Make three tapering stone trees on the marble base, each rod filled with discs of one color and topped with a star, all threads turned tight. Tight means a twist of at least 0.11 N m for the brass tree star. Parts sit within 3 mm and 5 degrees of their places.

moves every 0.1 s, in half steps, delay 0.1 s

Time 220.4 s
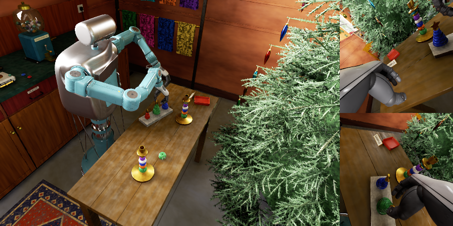C540 R496717544466594502594535495033t514520625i523568626m507568625e459667478 L499724614500600500402500520030t515476624i524431626m506431625e435653676

R524500477t502505499
R513500467500502500500t500506499
R497500466
R483502470t497504500
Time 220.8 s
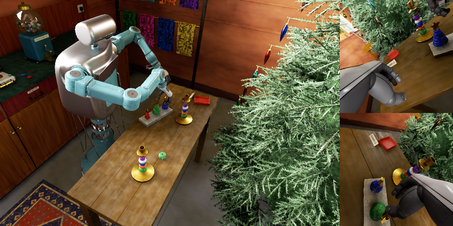C540 R499717540466594503594534494028t519525624i523568626m507568625e458667474 L499724614500600500402500521030t515476624i524431626m506431625e435653676

R473502482t497501500
R467500496500502500500t497500500
R469500509t497497500
R476500523
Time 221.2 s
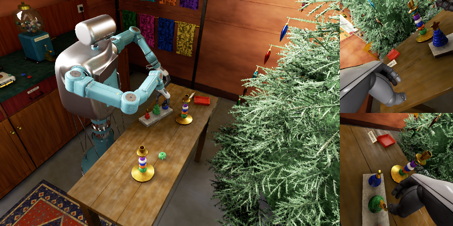C540 R494717537466594503594534493024t515530624i523568626m507568625e457668470 L499724613500600500402500521030t515476624i524431626m506431625e435653676

R489500532t499495501
R503500534t500495501e509492531
R516500528500502500500t502496501
R526500516
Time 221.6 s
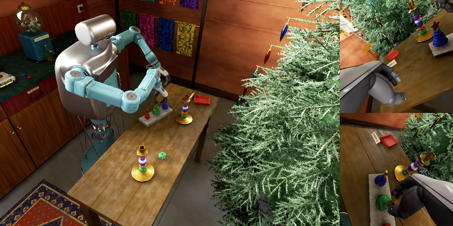C540 R492717543466594503594534493029t512524624i523568626m507568625e458668476 L499724613500600500402500521030t515476624i524431626m506431625e435653676

R531500505t504501500
R532500489
R524500477500502500500t502504499
R513502467t500505499
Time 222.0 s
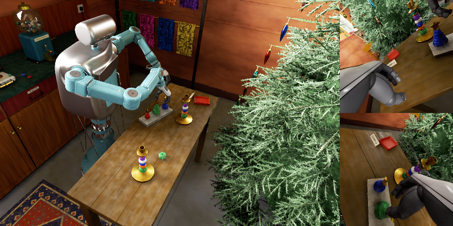C540 R498717543466594503594535492032t517521625i523568626m507568625e459667477 L499724614500600500402500520030t515476624i524431626m506431625e435653676

R497500466t499505499
R483502470t497503500
R471502483500500500500t497501500
R467502496500502500500t497500500
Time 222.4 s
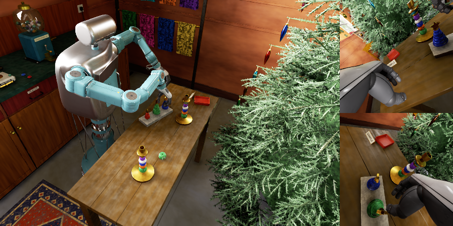C540 R496717537466594504594534491025t517529624i523568626m507568625e457668471 L499724613500600500402500521030t515476624i524431626m506431625e435653676

R470500511t497498500
R478500522t498497501
R489500532t499496501
R503500532t501495501
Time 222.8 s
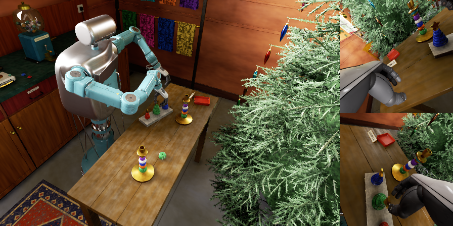C540 R492717539466594504593534490025t513528624i523568626m507568625e457669472 L499724613500600500402500520030t515476624i524431626m506431625e435653676

R503498525499502494500t503496501
R491494509497502481500e501492497
R481492498497500472500t506500500e498490483
R487492495497500466500t505501500
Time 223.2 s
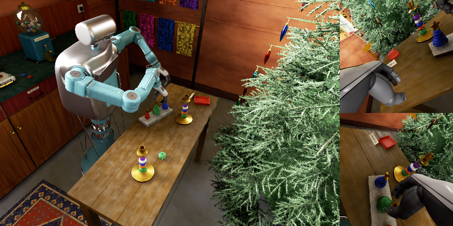C540 R490717543477597502597523490030t514523625i523568626m507568625e458668473 L499724614500600500402500521030t515476624i524431626m506431625e435653676

R493492499497500466500t501502500
R495492503496500469500
R496494502497500477500
R497498499
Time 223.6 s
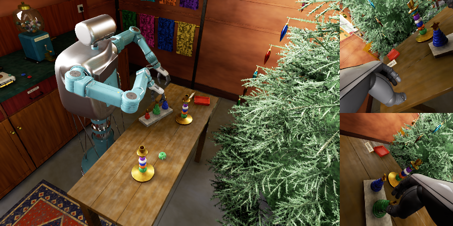C540 R490715543499600500599501489028t516525625i523568626m507568625e457667472 L499724614500600500402500521030t515476624i524431626m506431625e435653676

hold
R500500500500500500500
hold
hold
hold
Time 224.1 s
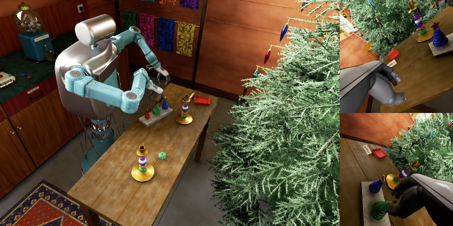C540 R490715542500600500599500489028t516525625i523568626m507568625e457668472 L499724614500600500402500521030t515476624i524431626m506431625e435653676

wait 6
R500502500500504500500t499504500i500496500m499498500
R502502499500508500500t499509500i500491500m499492500
R502502499500514500500t500507499i500494499m500489500
R502500499500522500500t500501499i500493499m500495500
R502500499500534500500t501508498i500497499m500498499
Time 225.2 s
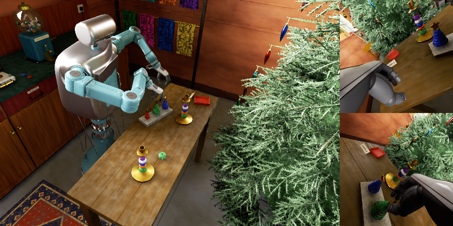C540 R490715542500600500598500482018t514529625i523561625m507562626e458669474 L499724613500600500402500520030t515476624i524431626m506431625e435653676

R502500499500546500500t502519495i499493498m499495497e509492545
R502500499500564500500t503521494i499494498m499494496e512476556
R504500498500578500500t503515496e511470568
R506498495497584499500t503513495i500497499m500494497e508472570
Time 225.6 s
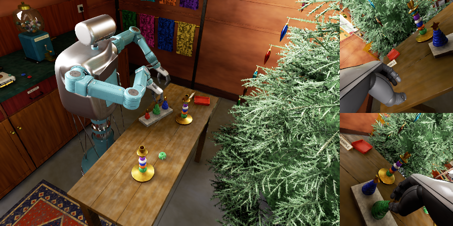C540 R490716542500600501584501446005t515537623i523554623m506560624e459666485 L499724614500600500402500520030t515476624i524431626m506431625e435653676

R506498495497584499500t502514495i500497499m500494498e504468567
R506498495499574498500t502517493i499496498m500493497e502462555
R504496494500560500500t502519493i499495498m500492497e501464542
R504498494500544500500t503521491i499494497m500491496e499474530
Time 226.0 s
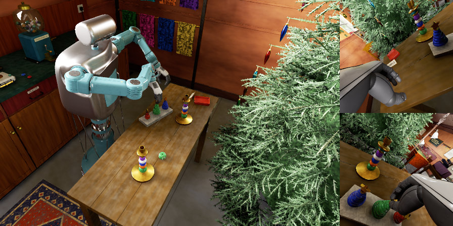C540 R491716542500600500543500410003t515538623i523553623m506558623e460659497 L499724614500600500402500520030t515476624i524431626m506431625e435653676

R503498496500530500500m499491496
R503496496500516500500t503522491i498492497m499489496
R503498496500506500500t503520492m499490496
R501498497
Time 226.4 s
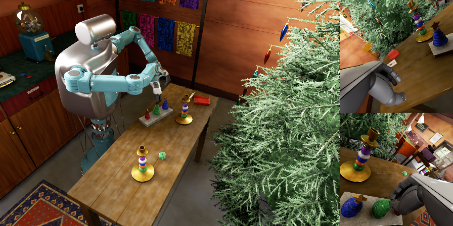C540 R491716541500600500525500403002t514538623i522552623m506558624e460658499 L499724614500600500402500521030t515476624i524431626m506431625e435653676

Rt503518493i499494498m499491496
R501498497500498500500t502513495i500496498m499494497
R500498500500486500500t501505498i500498499m500498499e503488492
R500498500500474500500t500499500i500501500m501500500
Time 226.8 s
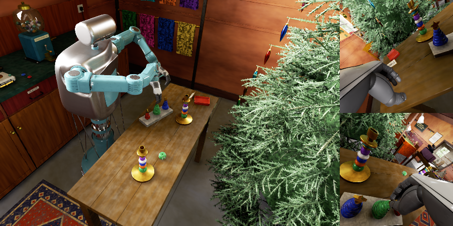C540 R491716541500600500532500405003t514537623i523553623m506558624e460657499 L499724614500600500402500521030t515476624i524431626m506431625e435653676

R500498500500462500500t500499500m501501500
R499500503500454500500t500499500i500502500m500502500e504498471
R499500503500448500500t500498500i500502500m500503500
R497500504500442500500t500493500i500506500m500507500e502510454
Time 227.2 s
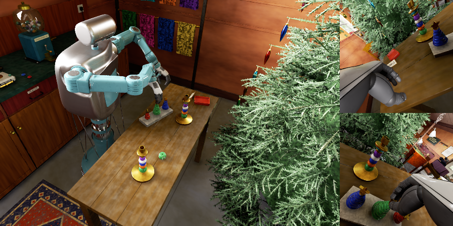C540 R491715541500600500562500422008t514535623i523556624m507560624e461655493 L499724613500600500402500521030t515476624i524431626m506431625e435653676

R497500504500434500500t500487501i500513501m500512501e500518446
R497502504501428502500t501488501i500517501
R499500503500420500500i501514501
R496500502500410500500i501505500e492496421
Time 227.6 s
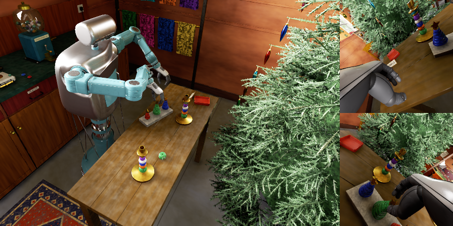C540 R491716542500600500591500459033t515523624i523572625m507571625e461656481 L499724614500600500402500521030t515476624i524431626m506431625e435653676

R496500500500402500500i501500500
R496500500501396502500
R496500500501390502500i500499501e474480412
R495500498501390502500
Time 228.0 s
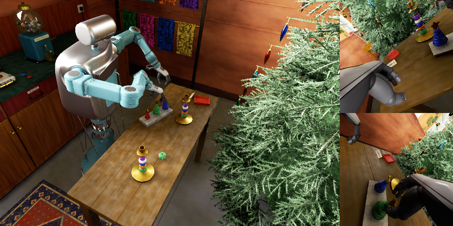C540 R489716542500600499591500542035t515522624i524572625m507572625e457655462 L499724613500600500402500521030t515476624i524431626m506431625e435653676

R496500497501400502500
R498500496501412502500e487474469
R501500497502418499500
R501498497502424499500
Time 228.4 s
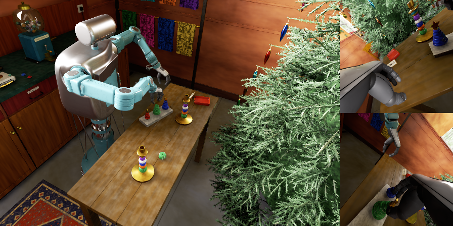C540 R488716542500600499554501584035t515522624i524572626m507572625e454650455 L499724614500600500402500521030t515476624i524431626m506431625e435653676

R501498497502428499500
R501500497500432500500e504548507
R499502498500436500500
R497502499500448500500
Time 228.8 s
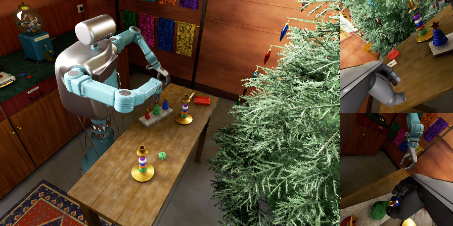C540 R489716541500600500503500600035t515522624i524572626m507572625e454657456 L499724614500600500402500520030t515476624i524431626m506431625e435653676

R498498501500470500500
hold
hold
hold
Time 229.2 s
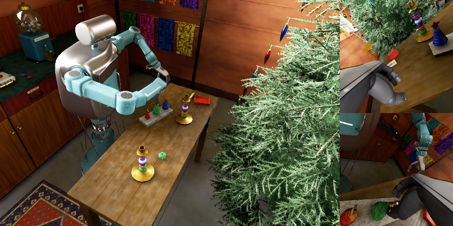C540 R488715541500600500494500600035t515522624i524572626m507572625e455659458 L499724613500600500402500520030t515476624i524431626m506431625e435653676

R500500500500502500500t500505500i500494500m500496500
R500500500500504500500t500510500i500489500m500490500
R500500500500504500500t500512500i500487500m500489500
R500500500500504500500t500511500i500493499m500489500
R500500500500506500500t500498500i500494499m500495500
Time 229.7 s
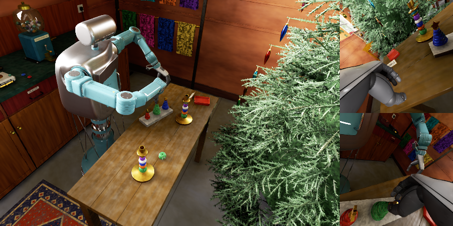C540 R488715541500600500497500600014t515531625i524560626m507561625e455658457 L499724613500600500402500521030t515476624i524431626m506431625e435653676

R500500500500506500500t501503499i500498499m499500500
R501500502500510500500t502513496i499494499m499497498
R501500502500518500500t502518495i499493498m499495497
R501500502500532500500t502513496i499495498m500495497
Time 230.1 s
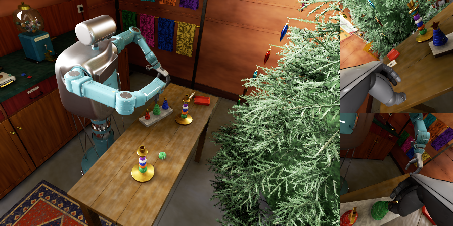C540 R489716541500600500508500600007t515534624i523553624m506559625e454657456 L499724613500600500402500521030t515476624i524431626m506431625e435653676

R500500504500546500500t502513495i499497498m500494497
R500498504500562500500t502514495i499498499m500493497e494480487
R498500505500572500500t502517494i499497499m499491496e492512488
R501498506502580499500t503520492i499495498m499489495e496530497
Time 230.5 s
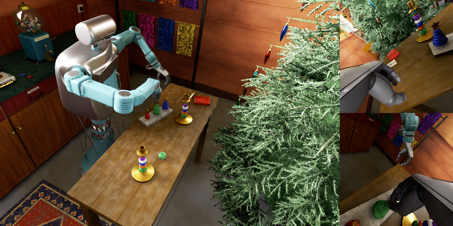C540 R488716541499600499545501590005t514535623i522551623m506559624e453655453 L499724613500600500402500521030t515476624i524431626m506431625e435653676

R504498507502586499500t504523490i499494497m499488494
R505498506501590497500t505521491
R507496505501590497500t505522492i499493498m499488495
R508496503501590497500t505521492i499494498
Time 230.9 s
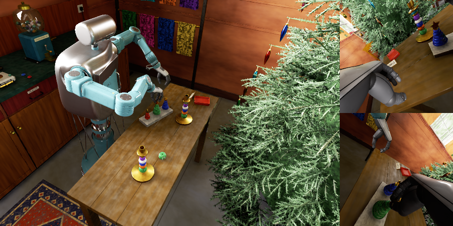C540 R489716542500600500588500547003t513536623i522550622m506558624e455661458 L499724613500600500402500520030t515476624i524431626m506431625e435653676

R507498501500590500500t505520492
R507498501500590500500t506518493i500497498m500491496e520508573
R506498499499586498500t506515495i500499500m500492497e519498575
R505498497499578498500t507514496i500501500m500493497
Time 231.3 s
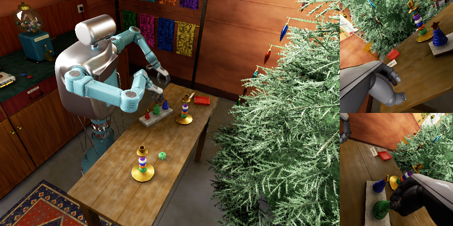C540 R490716542500600501599500486004t511535623i522548622m507560625e458663472 L499724614500600500402500520030t515476624i524431626m506431625e435653676

R505498497497572499500t508513496i500502501
R505500497498564501500t509511497
R503500496500558500500t510511497m498492497e502502550
R503500496500550500500m498491496e504482540
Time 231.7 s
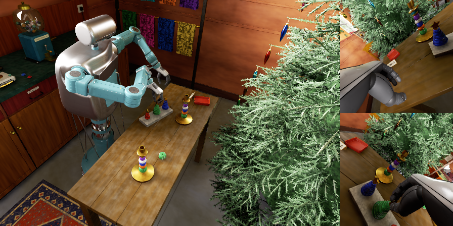C540 R490716542500600501582500443006t512534624i522550623m508560625e459666484 L499724614500600500402500520030t515476624i524431626m506431625e435653676

R503500496498544501500t508512496
R501498497498540501500t508514496m499491496e501498533
R501498497500536500500i500499500e501490529
R501498497499532498500t509515495m498490495e503480523
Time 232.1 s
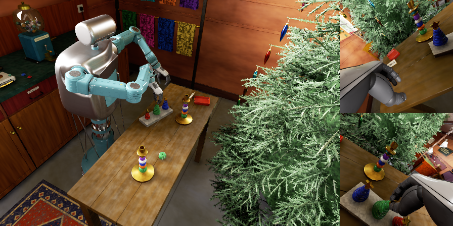C540 R491716542500600500562500422006t512534624i522550623m507560625e460664491 L499724614500600500402500520030t515476624i524431626m506431625e435653676

R501498497500530500500e502480521
R501500497500526500500m498491496e501484520
R499500498500524500500m499490495e499486516
R499498498500522500500
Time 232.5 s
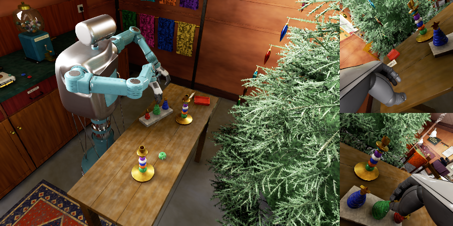C540 R491716542501600500547500411005t513535624i522549623m506560625e460660495 L499724614500600500402500521030t515476624i524431626m506431625e435653676

R499498498500518500500e501490515
R499498498500512500500t509514496i500499499m499491496
hold
hold
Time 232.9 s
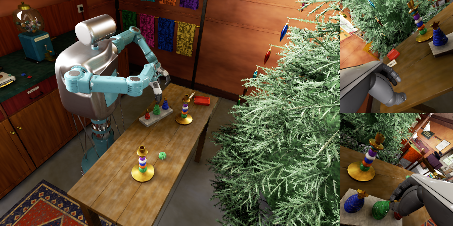C540 R491716541501600500539500408005t512534624i522549622m506560625e460659497 L499724614500600500402500521030t515476624i524431626m506431625e435653676

Rt506509497m500494497
R499498498t502502499m500499499
Rt500499500i500501500m500501500
R499496498t500499500i500502500m499502500
Rt500499500i500503501m500502500
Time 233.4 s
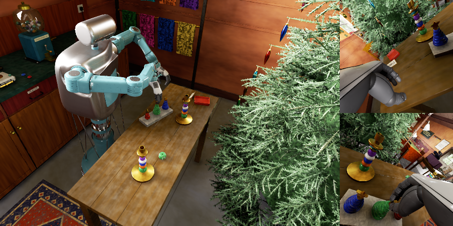C540 R491715541501600500538500408009t512532624i522549622m507562626e460659496 L499724613500600500402500521030t515476624i524431626m506431625e435653676

R500494500t501498500i500504501m500502500
R500484500t501494500i501511502m500506500e503482501
R498472496t502492500i501515502m500508500e504468498
R493456477t502494500i501514502m500505500e505452473
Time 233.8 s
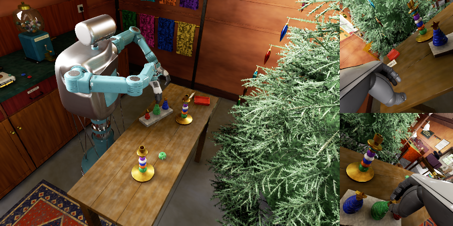C540 R491712541500600500538500408022t513527624i523560624m506568625e460655496 L499724614500600500402500521030t515476624i524431626m506431625e435653676

R486446449e505442446
R475450414501498502500i500504501e501444412
R469460388t501500500e490432389
R465466375498498501500i500501500e475412385
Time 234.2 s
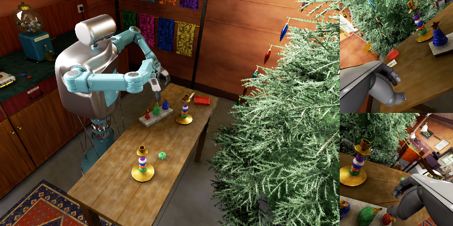C540 R487703528500600501539500408030t514524624i523568626m507570625e460643479 L499724614500600500402500521030t515476624i524431626m506431625e435653676

R464466373498498501500e455392391 Le498500501
R464466373e439390399
R463464371499498503500e426412396
R463464371e419450386
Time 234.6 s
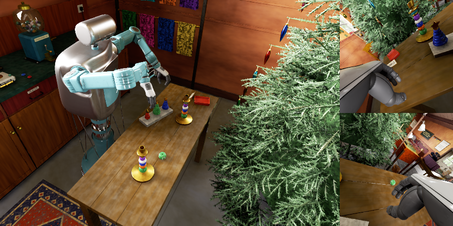C540 R480696501501600500540500409030t515524624i523569625m507570625e448622456 L499724614500600500402500521030t515476624i524431626m506431625e435653676

R464466373501498502500e411480383
R464466373500496500500e399496387
R462466374e388504395
R463466376498498501500
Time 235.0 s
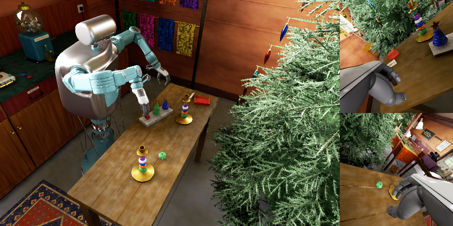C540 R471687471501600501543500410030t515524624i523569625m507570625e427620432 L499724613500600500402500521030t515476624i524431626m506431625e435653676

R467468378498498501500
R470472390498498501500
R474476406
R481482434
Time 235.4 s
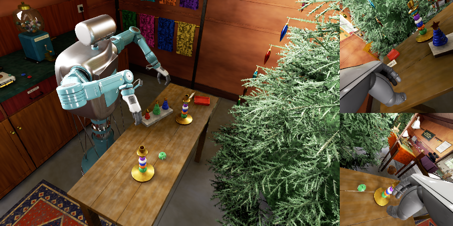C540 R465682450500600501544501410030t515524624i523569625m507570625e403628417 L499724613500600500402500521030t515476624i524431626m506431625e435653676

R489488459
R495494480
hold
hold
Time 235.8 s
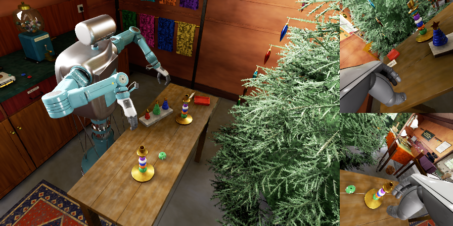C540 R463680442500600500544500410030t515524624i523569625m507570625e397631415 L499724614500600500402500520030t515476624i524431626m506431625e435653676

hold
hold
hold
hold
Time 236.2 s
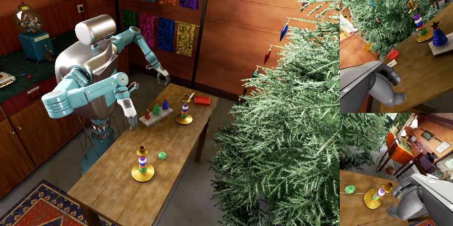C540 R463680442500600500544500410030t515524624i523569625m507570625e398631415 L499724614500600500402500520030t515476624i524431626m506431625e435653676

hold
hold
hold
hold
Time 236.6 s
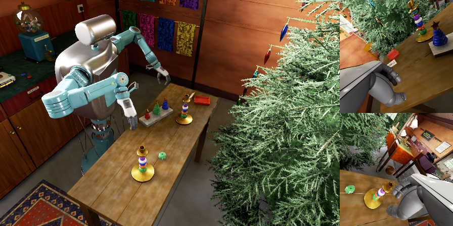C540 R463680442500600500544500410030t515524624i523569625m507570625e398631415 L499724614500600500402500521030t515476624i524431626m506431625e435653676

done
